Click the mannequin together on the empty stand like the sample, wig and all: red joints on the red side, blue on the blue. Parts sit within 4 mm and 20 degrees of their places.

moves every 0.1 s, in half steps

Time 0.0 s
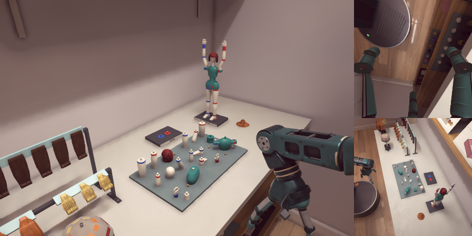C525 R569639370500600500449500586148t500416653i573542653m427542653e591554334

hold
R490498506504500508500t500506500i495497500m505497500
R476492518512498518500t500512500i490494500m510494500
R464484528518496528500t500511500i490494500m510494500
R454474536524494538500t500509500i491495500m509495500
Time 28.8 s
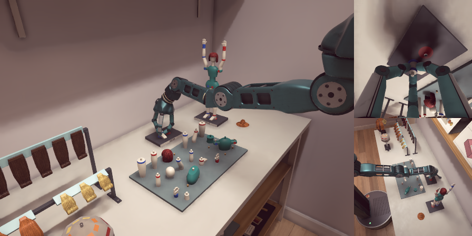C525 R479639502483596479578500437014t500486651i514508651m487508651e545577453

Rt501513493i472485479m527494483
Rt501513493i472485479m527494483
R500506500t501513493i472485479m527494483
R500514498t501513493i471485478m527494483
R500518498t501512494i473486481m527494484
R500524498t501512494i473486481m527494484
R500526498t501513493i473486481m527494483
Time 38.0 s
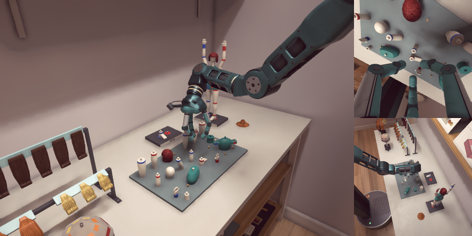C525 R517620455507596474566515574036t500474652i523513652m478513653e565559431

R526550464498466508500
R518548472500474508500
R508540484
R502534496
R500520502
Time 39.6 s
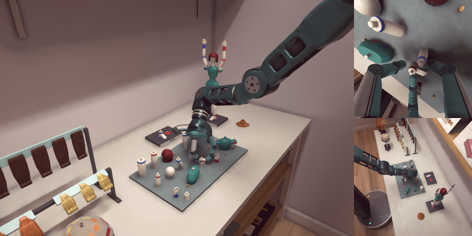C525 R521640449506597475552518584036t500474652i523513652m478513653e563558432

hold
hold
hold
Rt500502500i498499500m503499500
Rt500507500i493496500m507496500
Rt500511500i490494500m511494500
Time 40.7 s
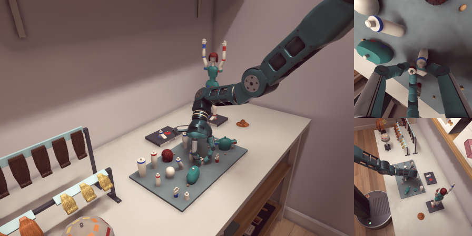C525 R521641449506597475552518584016t500484652i515509652m486508652e563557432

R500498500t500520488i473484480m527484480
R500484500t500519489
R500468500
R502454504500504498500m525486482
R502444512500510496500t500516491
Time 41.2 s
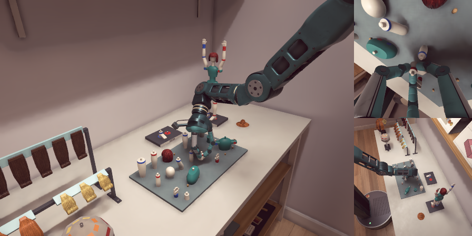C525 R521633449507597475554518583013t500486650i515508652m488507652e566560430

R494442526500522496500
R484446542500532496500
R474454554500542498500
R466458560502546498500
R462462558502548498500
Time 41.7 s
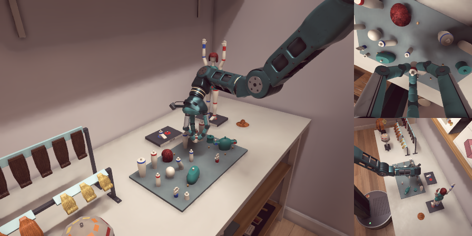C525 R515620462501597474578515561013t500486650i515508652m488507652e567559433

R460464560502550498500
R460466560502552498500i473485481m526487482
R460466562502550500500i473485480m526487482
R460466564502550500500i473485480m526487482
R460468562502552498500i472485480m526487482
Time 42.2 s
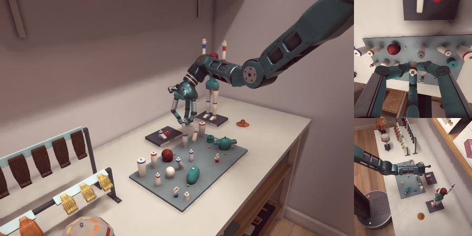C525 R505612478491597477597514519013t500486650i515508652m488507652e564553440

R458466562502552498500i472485480m526487482
R460466560504550500500i472485480m526487482
R460466560504550500500i472485480m526487482
R462466560504552500500i472485480m526487482
R462466560504552500500i472485480m526487482
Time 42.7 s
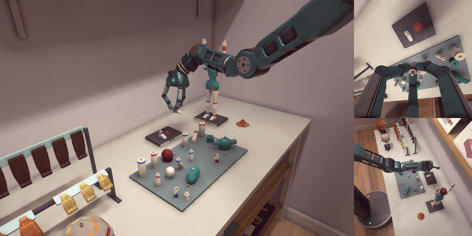C525 R495603494483597485596513474013t500486650i515508652m488507652e560546444

R464466558504552500500i472485480m526488482
R468468554504548500500i472485480m526488482
R472470548504544502500i472485480m526488482
R476474540504538504500i472485480m527488482
R480478534506532504500i472485480m527488482
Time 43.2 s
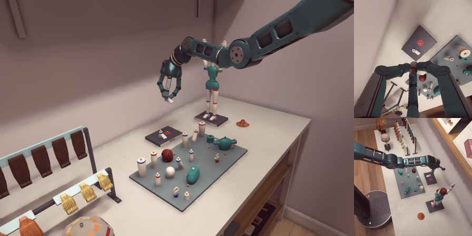C525 R487595508478597496578515439013t500486650i515508652m488507652e554539447

R488486520504518502500i472485480m527488482
R496496506i472485480m527488482
Ri472485480m527488482
Ri472485479m527489482
Ri472485479m527489482
R500506500i472485479m527489482
R500518500i472485479m527489482e500518500
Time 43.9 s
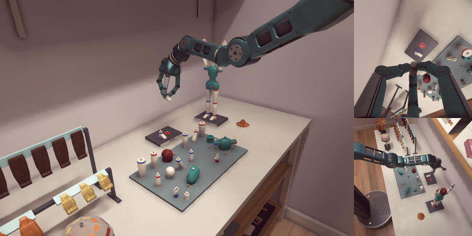C525 R486595509477597498575516436013t500486650i515508652m488507652e553537447

R500532500i472485479m527489482e500536498
R500544498i472485479m527489482e500548498
R500552500i471485479m527489482e500544500
R500554500i471485479m527489482e500542500
R500548500i471485479m527489482e500542500
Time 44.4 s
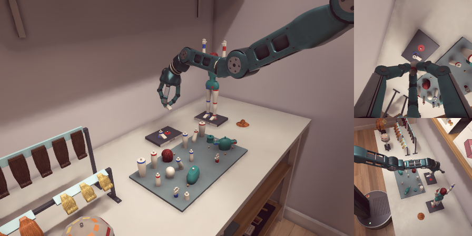C525 R486606509477597498575516436013t500486650i515508652m488507652e553548447

R500542500t501515492i471485479m527489482e500544500
R500542500t501515492i471485479m527490482e500544500
R500542500t501515492i471485479m527490482e500544500
R500542500t501515492i471485479m527490482e500544500
R500542500t501515492i471485479m527490482e500544500
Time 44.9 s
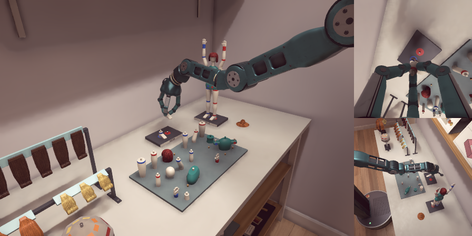C525 R486617509477597498575516436013t500486650i515508652m488507652e553559447

R500544500t501513493i473486481m525491484e500542500
R500542500t501509496i477489486m520494489e500542500
R500540500t501509496i478489486m520495489e500542500
R500540500t501509496i477489486m520495489e500542500
R500540500t501510495i477489485m520495489e500542500
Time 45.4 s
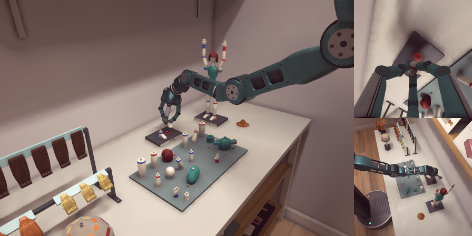C525 R486629509477597498575516436014t500485651i515508652m487507652e553570447

R500536500t501510495i477489485m520495489e500544500
R500524500t501510495i477489485m520495489e500538500
Rt501509495i477489485m520495489e500520500
R500502500t501509495i477489485m520495489
Rt501509495i477489485m520495489
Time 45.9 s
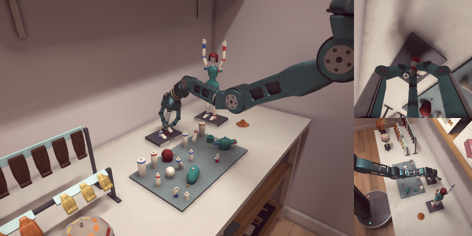C525 R486634509477597498575516436014t500486651i515508652m487507652e553577447

Rt501509496i477489485m520495489
Rt501509496i477489485m520495489
Rt501509496i477489485m520495489
R500502500492506500500t501509496i477489485m520495490
R502504500484510502500t501509496i477489485m520495490
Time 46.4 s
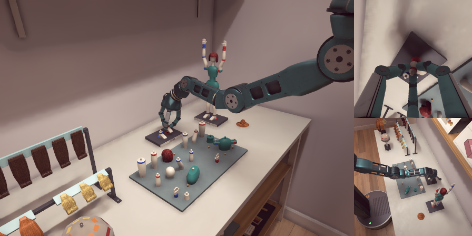C525 R486634509477597496574515434014t500485651i514508652m487507652e553576448

R502506502486508502500t501509496i477489485m520495490
R502508500t501509495i477489484m520495489
R500508500t501509495i477489484m520495489
R500510500t501509496i477489485m520495490
R500508500t501509496i477489485m520495489
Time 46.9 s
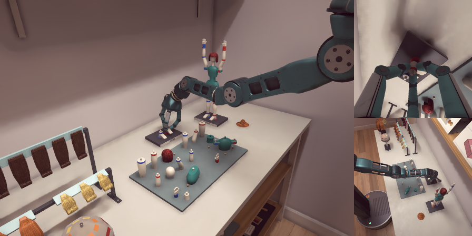C525 R486636509476597491571512431014t500485651i514508652m487507652e552572450

R500508500t501509496i477489485m520495489
R500508500t501509496i477489485m520495490
R500510500t501510495i475488483m522495488
R500510500t501512494i473487481m524493486
Rt501514493i471485479m526492484
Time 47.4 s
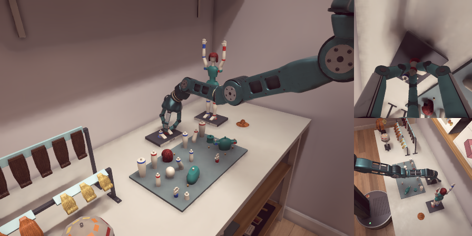C525 R486637509476597491571512431014t500486651i514508651m487507652e552572450

Rt501515492i470485477m528491483
Rt501515492i470484477m528491483
Rt501515492i470484477m528491483
R500502500t501515492i469484477m528491482
R500494500i469484477m528491483
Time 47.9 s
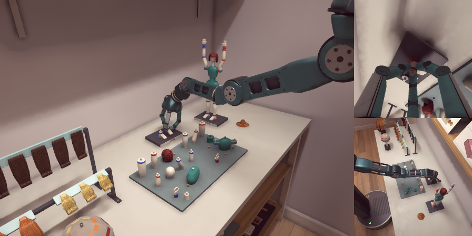C525 R486637509476597491571512431013t500486651i514508651m487507652e552572450

R500492500t501512494i471486479m526492485
Rt501511494i473486480m524493486
Rt501511495i473486481m524493486
Rt501509496i474488483m522495488
Rt501508496i476488484m521496489
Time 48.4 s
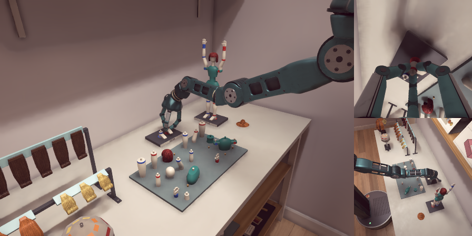C525 R486636509476597491571512431014t500486651i514508652m487507652e552573450

R498502500500504498500t501508496i476488484m521496489
R498504498500508498500t501508496i476488484m521496489
R498504496500506498500t501508496i476488484m521496489
R500508498t501508496i476488484m521496489
R500508500t501508496i476488484m521496489
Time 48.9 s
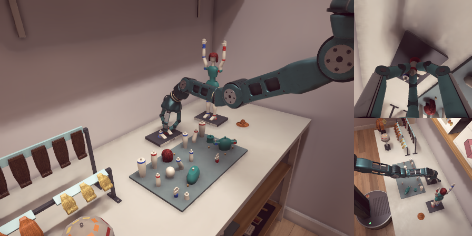C525 R486637509477597492569511428014t500486651i514508651m487507652e552573449

R500510500t501509495i474488482m522495488
R500510500t501511494i472486480m525494486
Rt501513493i470485477m527492483
Rt501514493i469484476m528491482
Rt501514493i470485477m528491482
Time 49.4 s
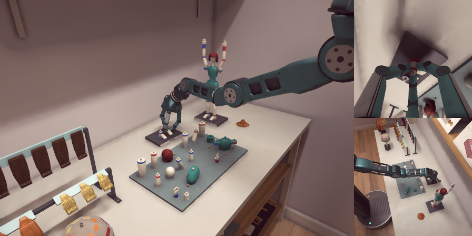C525 R486637509477597492569511428013t500486650i514508651m487507652e552573449

Rt501513493i471486478m528491482
R500502500t501513493i471486478m528492482
R500494500t501513493i470485478m528492482
R498492500t501513493i469485476m528492482
Rt501513493i468485476m528492482
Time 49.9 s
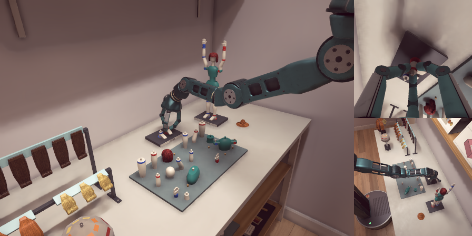C525 R486636509477597492569511428013t500486650i514508651m487507652e552574449

R500496498t501513493i469485476m528492482
Rt501513493i469485477m529492482
Rt501508496i474488482m523495487
Rt501506497i476489484m521497489
R502502502500496502500t501506497i474488483m521497489
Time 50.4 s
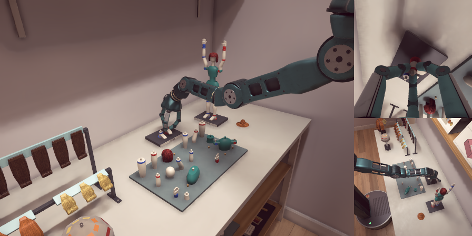C525 R486636509477597492569511429014t500486651i514508651m487507652e552574449

R504502504500490502500t501507497i474488483m521497489
R504502504500492502500t501507497i475488483m521497489
R502502502t501507497i475488483m522497489
R500506500t501507497i475488483m521497489
R500506500t501507497i474488483m521497489
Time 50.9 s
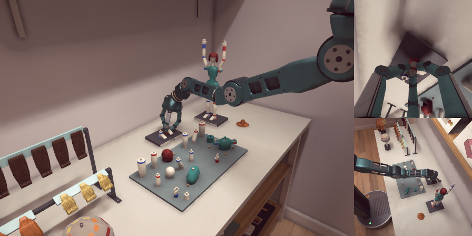C525 R487637509476597491572512432014t500485651i514508651m487507652e552572450

R500508500t501507497i474488483m522497489
R500508502t501507497i474488483m522497489
Rt501507497i474488483m522497489
Rt501507497i474488483m522497489
Rt501508496i473488481m523496488
Rt501507497i474488483m522497489
R500502500t501507497i474488483m522497489
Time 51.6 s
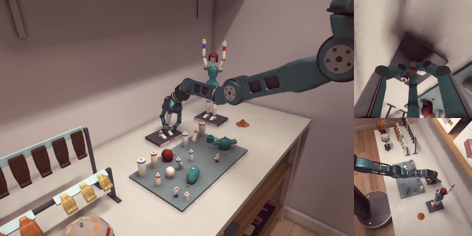C525 R487638509476597491572511432014t500485651i514508651m487507652e552571451

R500508500t501507497i474488483m522497489
R500514500t501507497i474488483m522497489
R502518500t501509496i473488482m523496488
R502522500t501511495i471486479m525495486
Rt501513493i469485476m528493483
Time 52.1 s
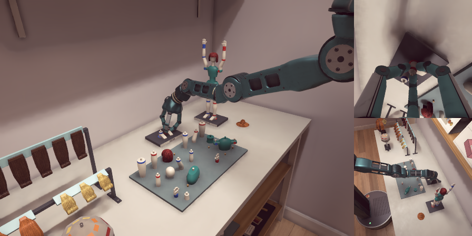C525 R486639509475596491572512432014t500485651i514508651m487508652e551569452

Rt501514492i469485476m529492482
Rt501514492i471487479m529492482
Rt501514492i471487479m529492482
Rt501513493i471487479m529492483
R500508500t501513493i471487479m529492483
R502498500t501513493i471487479m529492483
R502494500t501514493i470486478m529492483
